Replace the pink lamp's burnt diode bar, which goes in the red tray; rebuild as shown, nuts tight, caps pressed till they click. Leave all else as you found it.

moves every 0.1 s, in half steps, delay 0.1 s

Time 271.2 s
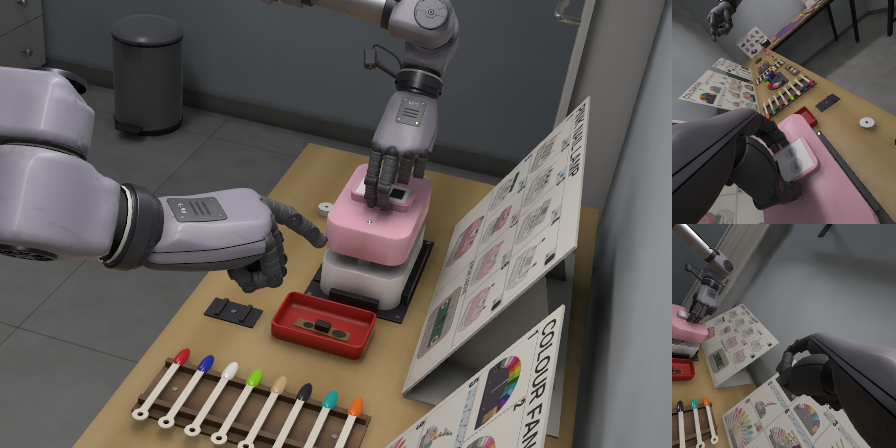C532 R493617409544588520579452537000t532578595i526610622m505541564r489537559l473536554e376570405 L530656523499600500530500595045t514483624i523422625m505422625r488458556l472460552e466582555

L500500500
hold
L500502500
L500512500
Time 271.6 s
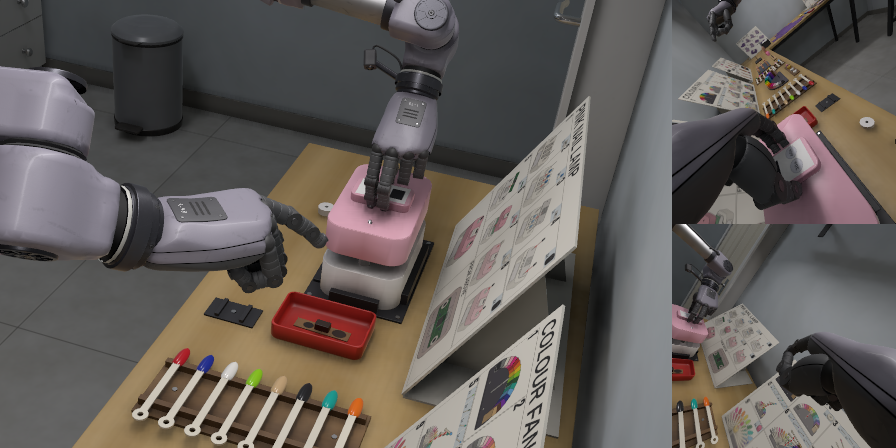C532 R493617409544588520579452537000t532578595i526610622m505541564r489537559l473536554e376570405 L530656523499600500530500595045t515483624i523422625m505422625r488457556l472460551e466582555

L500522500
L501524498
L500522500
L500514500
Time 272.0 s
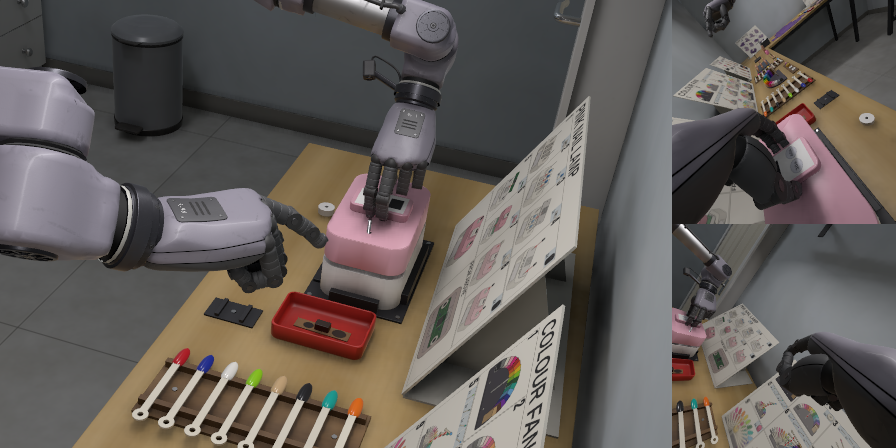C532 R493617409544588520579452537000t532578595i526610622m505541564r489537559l473536554e376570405 L530661523499600500530500595045t515483624i523422625m505422625r488457556l472460551e467583553

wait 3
Lt502481497i499510499m500509498
Lt501500500i500501500m500501500
Lt500501500i500499500m500499500
L499506502
